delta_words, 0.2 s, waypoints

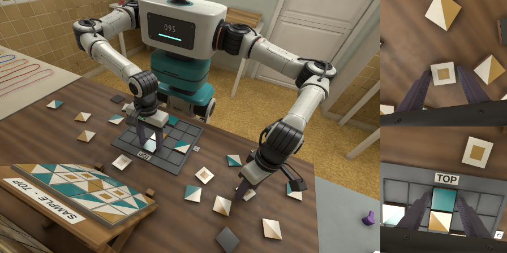R -100 528 414, 0 100 0, -91 0 42, 62. L 232 536 253, 0 100 0, -84 0 -55, 60. Base. Camera 555, 6 71 70, 100 -9 0

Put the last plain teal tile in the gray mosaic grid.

R right 0 close 1 L right 0 close 40 B500500500
